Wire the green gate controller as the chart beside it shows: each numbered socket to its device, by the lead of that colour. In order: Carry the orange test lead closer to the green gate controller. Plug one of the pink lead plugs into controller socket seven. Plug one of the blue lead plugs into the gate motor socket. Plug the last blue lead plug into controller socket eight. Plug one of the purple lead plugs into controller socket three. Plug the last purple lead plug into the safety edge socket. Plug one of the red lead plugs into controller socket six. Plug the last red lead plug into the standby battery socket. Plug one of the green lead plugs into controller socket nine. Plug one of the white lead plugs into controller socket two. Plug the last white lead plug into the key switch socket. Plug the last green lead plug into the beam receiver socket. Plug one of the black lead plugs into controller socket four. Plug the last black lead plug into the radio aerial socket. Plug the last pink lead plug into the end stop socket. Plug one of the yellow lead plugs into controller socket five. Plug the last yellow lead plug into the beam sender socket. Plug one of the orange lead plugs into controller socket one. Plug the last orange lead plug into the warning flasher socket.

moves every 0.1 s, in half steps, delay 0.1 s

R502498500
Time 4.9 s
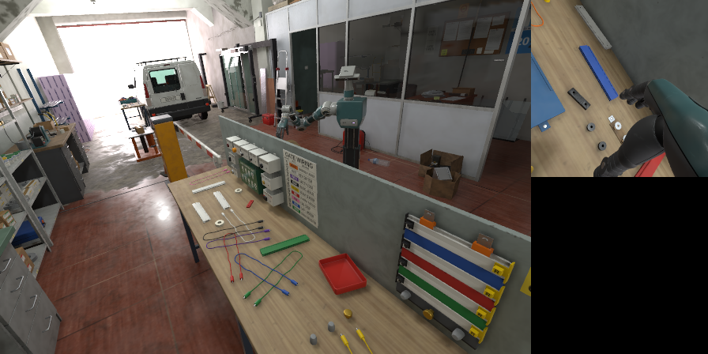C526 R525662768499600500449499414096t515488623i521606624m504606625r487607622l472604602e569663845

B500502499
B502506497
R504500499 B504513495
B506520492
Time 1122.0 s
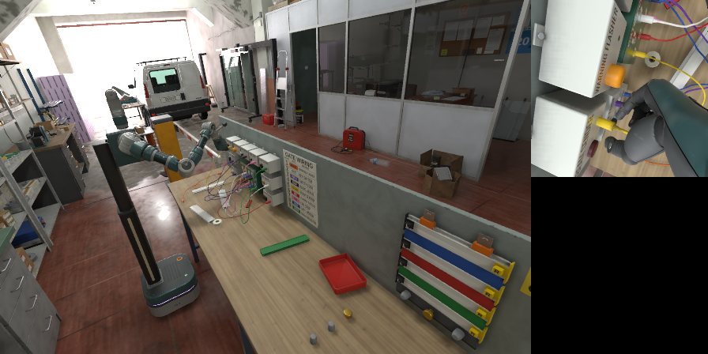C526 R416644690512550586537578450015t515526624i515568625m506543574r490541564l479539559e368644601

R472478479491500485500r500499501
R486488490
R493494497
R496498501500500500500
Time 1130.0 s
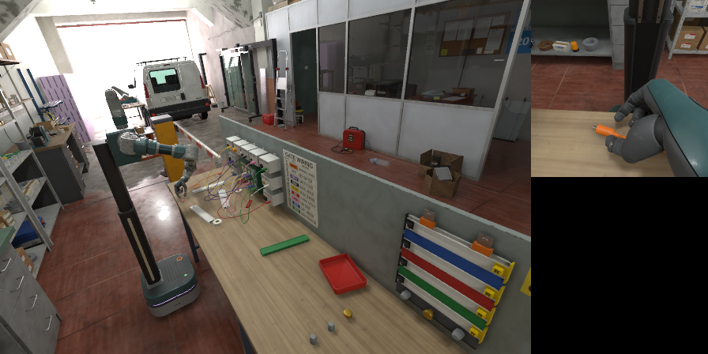C526 R329718652519581444404505473011t515528624i516566626m506543574r490540566l479539559e369632631

hold
hold
R499512494
R502522489500502502500
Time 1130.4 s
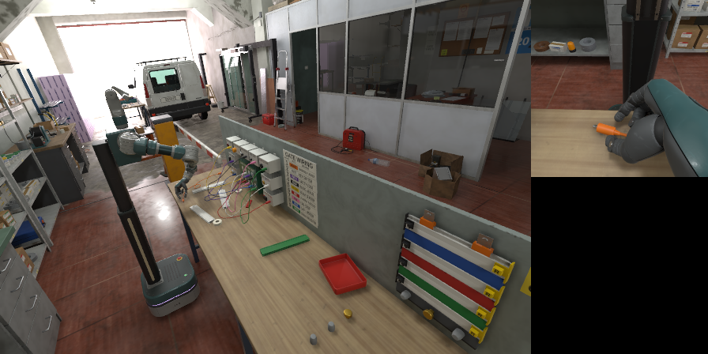C526 R329719652518581444403504474011t515528624i516566626m506543574r490540566l479539559e369633630

R502522489
R500514498
hold
hold
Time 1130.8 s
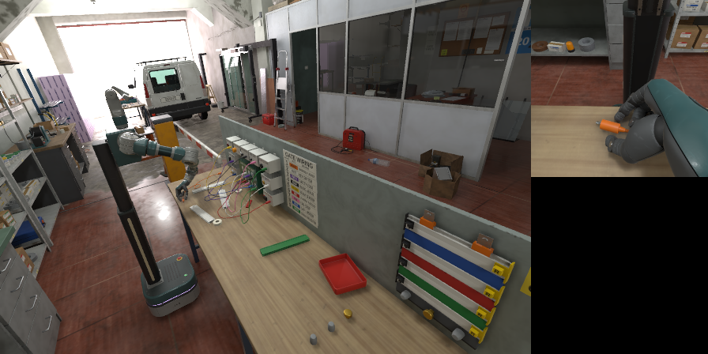C526 R330723650517581444403503475011t515528624i516566626m506543574r490540566l479539559e368636628

Ri499500500
hold
hold
R498500500
R498502500
hold
Ri500500499
R498502500
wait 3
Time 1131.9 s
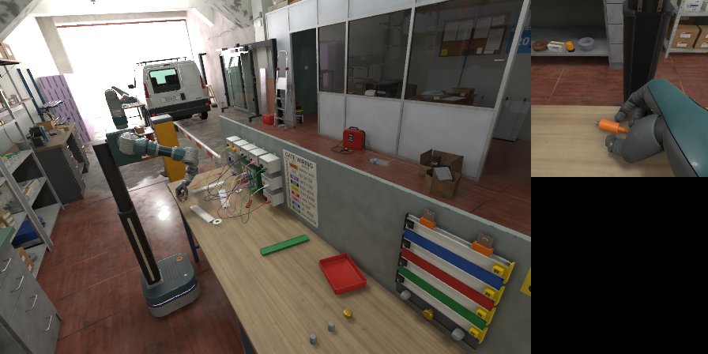C526 R329723651517581444403503475011t515528624i515566625m506543574r490540566l479539559e368636629

R498502500t500502500
Rt500504500i500497500
Rt500504500i500498501
Rt500504500i500497500
Rt500504500i500496500
Ri500495500
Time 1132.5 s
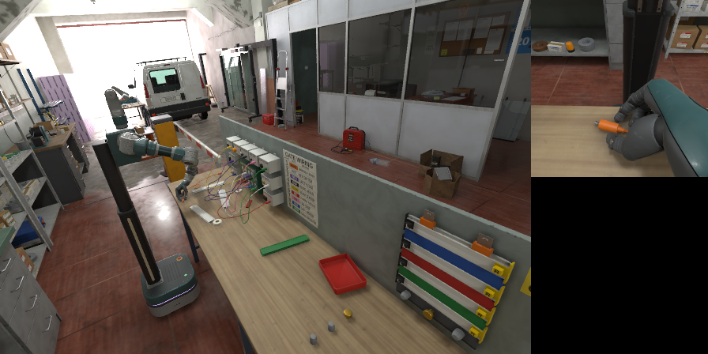C526 R329723651517581444403503475007t515532624i515564625m506543574r490540566l479539559e368636629

Rt500504500
Ri500494500
Rt499500500i500497499
Rt500504498i501493497m500500499r500500499
